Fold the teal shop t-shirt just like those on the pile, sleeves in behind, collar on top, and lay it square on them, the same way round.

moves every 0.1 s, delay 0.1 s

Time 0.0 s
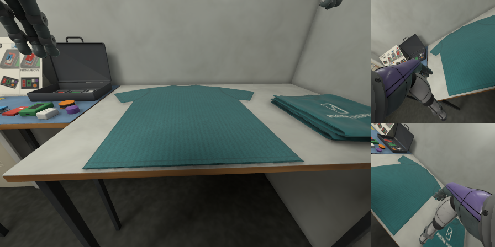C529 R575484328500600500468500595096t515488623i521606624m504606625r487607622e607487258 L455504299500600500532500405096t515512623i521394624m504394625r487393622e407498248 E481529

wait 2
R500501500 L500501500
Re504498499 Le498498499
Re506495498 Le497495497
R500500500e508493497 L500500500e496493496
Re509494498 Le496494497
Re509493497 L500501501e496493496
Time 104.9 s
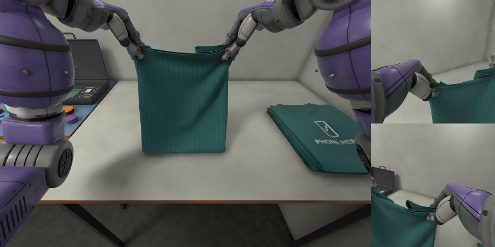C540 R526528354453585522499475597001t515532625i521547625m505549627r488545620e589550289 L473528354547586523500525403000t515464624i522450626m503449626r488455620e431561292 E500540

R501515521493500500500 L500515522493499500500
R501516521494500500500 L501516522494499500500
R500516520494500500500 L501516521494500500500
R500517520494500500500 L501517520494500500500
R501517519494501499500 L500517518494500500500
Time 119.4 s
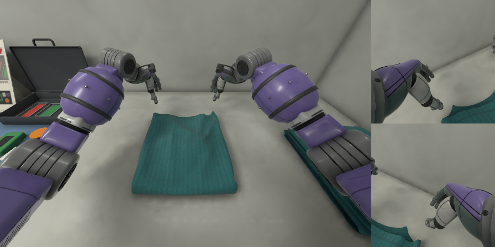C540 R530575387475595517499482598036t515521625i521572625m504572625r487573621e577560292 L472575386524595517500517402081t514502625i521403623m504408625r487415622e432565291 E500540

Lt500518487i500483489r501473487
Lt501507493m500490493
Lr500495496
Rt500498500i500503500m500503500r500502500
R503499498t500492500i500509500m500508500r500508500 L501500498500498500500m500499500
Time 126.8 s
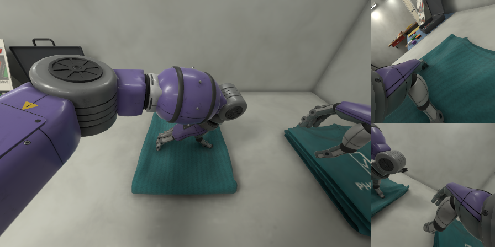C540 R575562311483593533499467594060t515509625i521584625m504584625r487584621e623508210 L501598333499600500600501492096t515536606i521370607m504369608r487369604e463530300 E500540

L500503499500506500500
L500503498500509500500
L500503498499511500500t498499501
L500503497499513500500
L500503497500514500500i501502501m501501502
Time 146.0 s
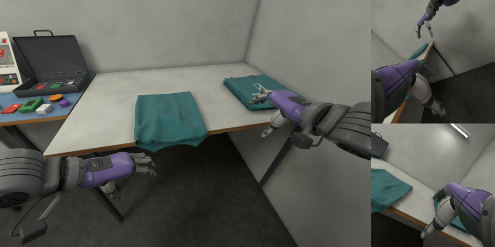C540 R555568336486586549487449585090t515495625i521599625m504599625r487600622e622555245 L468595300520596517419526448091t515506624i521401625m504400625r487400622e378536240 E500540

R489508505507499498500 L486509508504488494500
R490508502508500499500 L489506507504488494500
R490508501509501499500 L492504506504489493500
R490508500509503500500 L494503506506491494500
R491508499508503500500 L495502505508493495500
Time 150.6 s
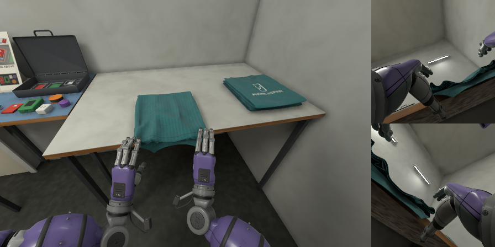C540 R516599339514508599499400508096t515490624i521604624m504604625r487605622e568608242 L464599327513508599502600491096t515511624i521396625m504395625r487395622e399579255 E500540

R500500514 L501500515
R500500514 L501500514
R500500513 L500499513
R500500512 L500500513
R501500510 L500500510
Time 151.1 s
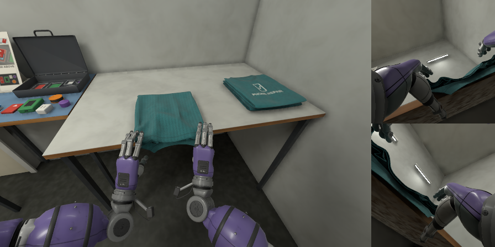C540 R515599346514508599499400508096t515490624i521604624m504604625r487605622e565607247 L464599335513508599502600491096t515511624i521396625m504395625r487395622e401579259 E500540

R501500507 L500500507
hold
L500500501
R499500500
hold
Rt500505501i500494501m500497500r500497500 L500500500501500500500t500497501i500503501m500502500r500503500
Rt500507501i500492501m500495500r500495500 Lt500495501i500505501m500505500r500505500
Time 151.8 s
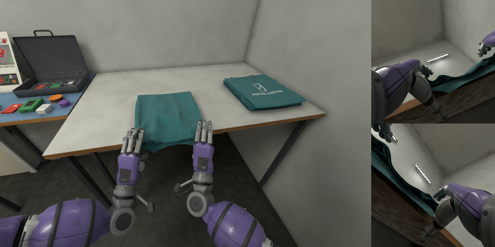C540 R516599349513508599499400509096t515490624i521604624m504604625r487605622e564607249 L464599337513508599502600491096t515511624i521396625m504395625r487395622e402579260 E500540

Ri500493500m500495500r500495500 Lr500505500
Rt500504500i500495500m500495500r500495500 Lt500495500i500504500m500505500r500505500
Rt500503500i500495500m500495500r500495500 Lt500496500i500503500m500505500r500505500
Rt500503500i500494500m500495500r500495500 Lt500496500i500503500m500505500r500505500
Rt500504500i500494500m500495500r500495500 Lt500496500i500503500m500505500r500505500
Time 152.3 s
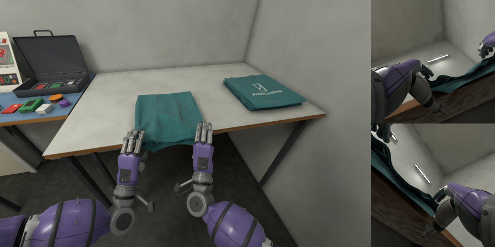C540 R516599349513508599499400509082t515498625i521594625m504597625r487597622e564607249 L464599337513508599502600492085t515503625i521403626m504402625r488403622e403579260 E500540

Ri500494500m500495500r500495500 Lt500496500m500505500r500505500
Rt500503500i500494500m500495500r500495500 Lt500496500i500503500m500505500r500505500
Rt500503500i500494500m500495500r500495500 Lt500496500m500505500r500505500
Rt500503500i500494500m500495500r500495500 Lt500496500i500503500m500505500r500505500
Rt500503500i500495500m500495500r500495500 Lm500505500r500505500
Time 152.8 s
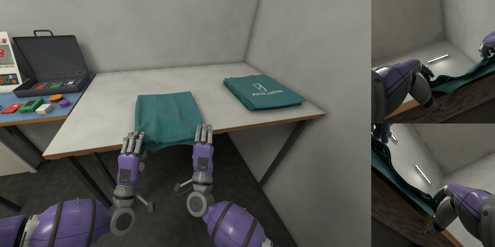C540 R516599349513508599499400509068t515503625i521584625m504589625r487589622e564607249 L464599337513508599502600492073t515497625i521408626m504410625r488411622e403579260 E500540

Rt500503500i500495500m500495500r500495500 Lt500497500i500502500m500505500r500505500
Rt500503500i500495500m500495500r500495500 Lt500497500i500502500m500505500r500505500
Rt500503500i500495500m500495500r500495500 Lt499497500i500502500m500505500r500505500
Rt500503500i500495500m500495500r500495500 Lt499497500i500502500m500505500r500505500
Rt500504500i500495500m500495500r500495500 Lt500496500i500502500m500505500r500505500
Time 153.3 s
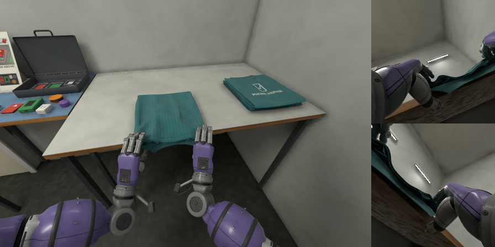C540 R516599349513508599499400509056t515507625i521576625m504581625r487581622e564607249 L464599337513508599502600492063t515492625i521411626m504418625r488418622e403579260 E500540

Rt500504500i500496500m500495500r500495500 Li500502500m500505500r500505500
Rt500504500i500496500m500495500r500495500 Lt500496500i500502500m500505500r500505500
Rt500505500i500496500m500495500r500495500 Lt500496500i500503500m500505500r500505500
Rt500505500i500496500m500495500r500495500 Lt500496500m500505500r500505500
Rt500506500i500495500m500495500r500495500 Lt500496500i500503500m500505500r500505500
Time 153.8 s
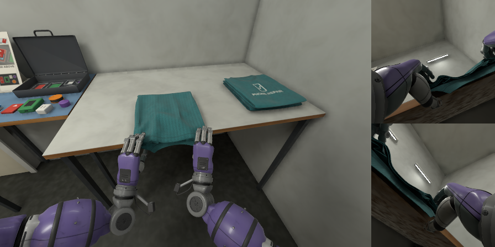C540 R516599349513508599499400509043t515513625i521569625m504573625r487574622e564607249 L464599337513508599502600492052t515487625i521414626m504426625r488426622e403579260 E500540

Rt500506500i500495500m500495500r500495500 Lt500495500i500503500m500505500r500505500
Rt500506500i500495500m500495500r500495500 Lm499505500r500505500
Rt500506500i500495500m500495500r500495500 Lt500495500i500503500m499506500r500505500
Rt500506500i500494500m500495500r500495500 Lt500495500i500504500m500506500r500505500
Rt500506500i500494500m500495500r500495500 Lt500495500i500504500m500506500r500505500
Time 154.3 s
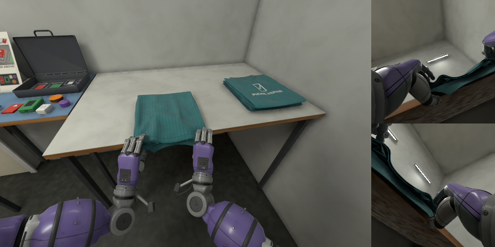C540 R516599349513508599499400509028t515522625i521564626m504566625r487566622e564607249 L464599337513508599502600492040t515481625i521418626m504433626r488433622e403579260 E500540

Rt500506500i500493500m500495500r500495500 Lt500495500i500505500m500506500r500506500
Rt500506500i500492499m500495500r500495500 Lt500495500i500506500m500506500r500506500
Rt500506500i500490499m500495500r500495500 Lt500494499i500506499m500507499r500506500
Rt500506500i500495499m500494500r500495500 Lt500494500i500507500m500508499r500507499
Rt500507499m500494499r500495500 Lt500495500i501506500m500508499r500507499
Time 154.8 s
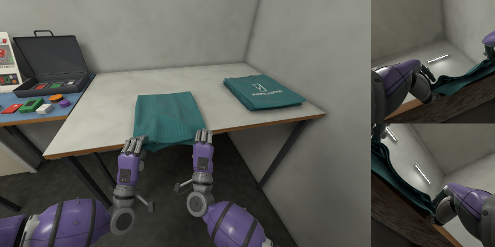C540 R515599349513508599499400508014t515530625i522559627m504559626r487558622e564607249 L464598337513507599502600492025t515473625i520426626m504440627r487440623e403579261 E500540

Rt500507499m500494499r500495500 Lt500496500i501505500m500503498r500508499
Rt500507499i499496498m500493499r500495500 Lt500495500i500507500
Rr500494500 Lt500495500i500506500m501502498r501503499
Rt500507498i499490497m500496498 Lt500495500i500506500
Rt502519493i499483495m501493496 Lt500495500i500506500
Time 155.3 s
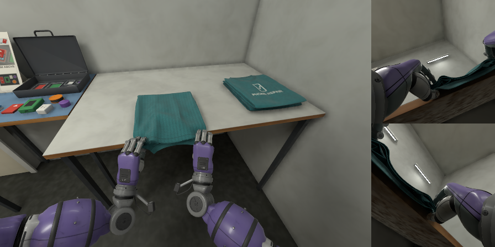C540 R515599349513508599499400508008t515535625i521560627m504555627r487550622e564607249 L464598337512507599502600493012t515466625i521436626m503441626r486443624e402579261 E500540

Rt503529487i498477492m501489494 Lt499495500i500506500
Rt504532485i498475490m501488494 Lt499494500i500507500
Rt504530486 Lt500493500i500507500
Lt500492499i500508499m500503499
Rm500487494 Lt500495499i500510498r500504498
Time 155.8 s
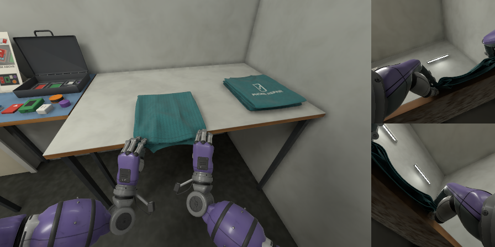C540 R515598349514507599499400508003t515538624i520558627m505556627r487548622e564607249 L464598337512507599502600493005t515462626i522442627m504440627r487442623e403579261 E500540

Lt500489496i499510497m500505498r500505498
Rm500486493 Lt502477491i498516494m500509496r501506497
Lt503466484i497522490m501512494r501507497
Rt504530486i498475490 Lt504465482i497524489m501513494r501508497
Lr501507497
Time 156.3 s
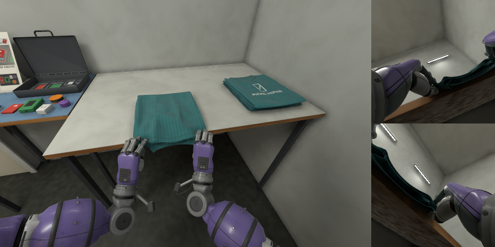C540 R516598349514507599499400508003t515539624i521558627m502555627r487548622e564607249 L464598338513507599502600493002t515460625i522444627m504441626r487443623e402579261 E500540

Ri498475489 Lt504466483
Rt504531485i499474489
R500503502
hold
L500502500
R500502501
L500502501
hold
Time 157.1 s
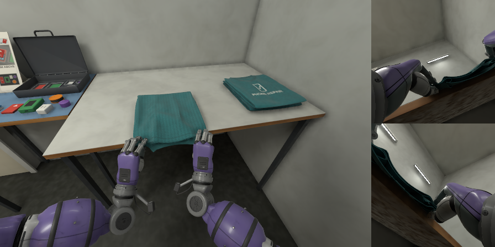C540 R515598349513507599499400508003t515539624i520558627m501555627r487548622e565607249 L464598337513507599502600493002t515459625i523444627m504441626r487444622e402579261 E500540

R500502501 L500501500
hold
R501501502
L500501501
R500501501
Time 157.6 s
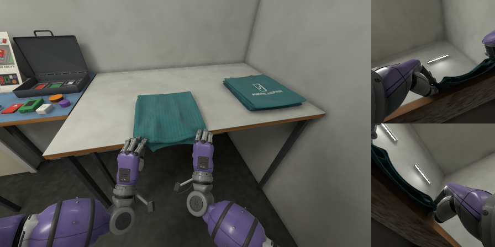C540 R516598349513508599499400508003t515539624i520558627m501555627r487548622e565607249 L464598337512507599502600493002t515459625i523444627m504441626r487444622e402579261 E500540

hold
R500501501 L500500500r501505498
R500500501
hold
L500500500
R501500500
hold
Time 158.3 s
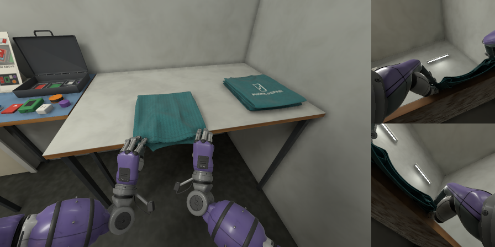C540 R515597349513508599499400508003t515539624i520557627m501555627r487548622e565606249 L464597337513507599502600492002t515459625i523444627m504441626r487445622e402579260 E500540

R500499501 L500500501
L500499501
R500499500500499500500
R500499500 L500499500
hold
hold
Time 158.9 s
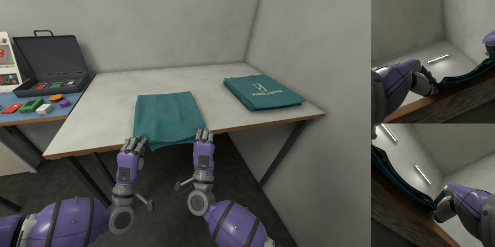C540 R516597349513508599498400508002t515539624i520557627m501555627r487548622e565606249 L464597338513508599502600492001t516459625i523444627m504442626r488446622e402578260 E500540

R500499500 L500499500
hold
hold
R500500501
R500499501 L500499500
hold
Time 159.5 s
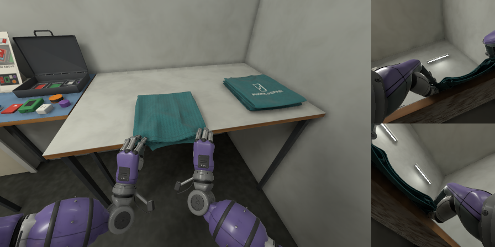C540 R516596349513508599498400509002t515539624i520557627m501555627r487548622e566606249 L464596337513508599502600492001t516459625i523444627m504442626r488447621e402578260 E500540

hold
R500500500
hold
hold
R500500500
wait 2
R500496500499500499500 L500496500499501500500
R500492499498500499500 L500492500498501500500
R500486498497500499500 L500486499496500500500
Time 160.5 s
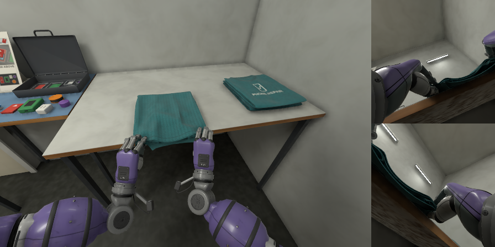C540 R516595349513509599497400510002t515539624i520557627m501555627r487548622e566606249 L464595337513508599502600491001t516459625i523444627m504442626r488448621e401578260 E500540

R500482498496500499500 L500482499495500499500r500502499e490487500
R500480499494501499500 L500479499494500499500
R500479500493501498500 L500478500494500499500
R500478500493500498500 L500478500493500498500
R500479500493500499500 L500479501493500498500
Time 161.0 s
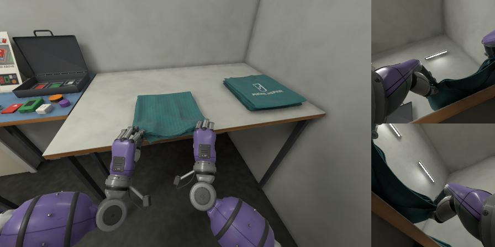C540 R516586349514518597495402519002t515539624i520557627m501555627r487548622e567607247 L464586337513518597504598481001t515459625i523444627m504442626r488449620e396572259 E500540

R500479501493500499500 L500479502492500498500
R499480502493500498500 L499480502492500498500
R499480503493500498500 L499480503493500499500
R499481503492500499500 L499481503493500499500e493485501
R499481504492500499500 L499481504492500498500e494484503
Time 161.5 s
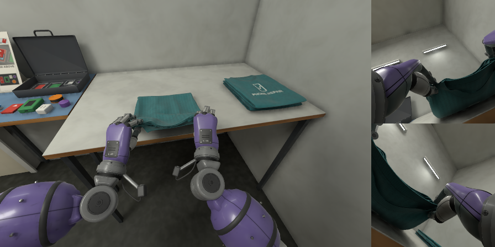C540 R515577349514529595493405531002t515538624i520557627m501555627r487548622e564607247 L464577338514530594507595469001t515459625i523444627m504442626r488449620e392565258 E500540

R500483504493500498500 L499483504492500498500
R499484505493500498500 L499484505493500499500
R499486504494500499500 L499486505494500499500
R498490503495500499500 L499490504495500499500
R499494503496500499500 L500493502497500499500
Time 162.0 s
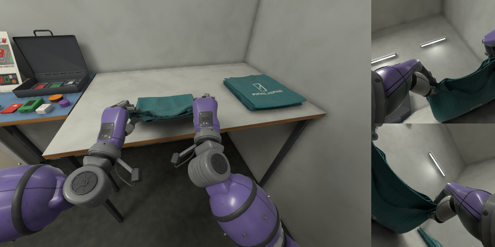C540 R515568351515542590490410543002t515538624i520557627m501555627r487548622e562605254 L464568340515542589509589456001t515459625i523444627m504442626r488449620e389559259 E500540

R500496502
L500499500
hold
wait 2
R499497500499500500500 L499496501499500500500
R499494501498500499500e502495509 L499493502497500499500
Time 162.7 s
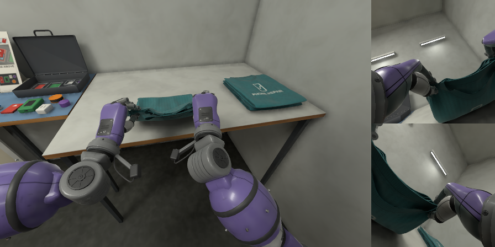C540 R515567352516544588489412546002t515538624i520557627m501555627r487548622e561604256 L464567341515544588510588454001t515459625i523444627m504442626r488449620e389557259 E500540

R499489503496500499500e506489517 L499488503496500499500
R500485504495500499500e507485523 L499485503495500499500
R499480505494500499500e502484526 L498481505494500499500
R499479506493500499500e496485526 L497479506493500498500
R498475507492500499500e496479530 L497475507492500498500
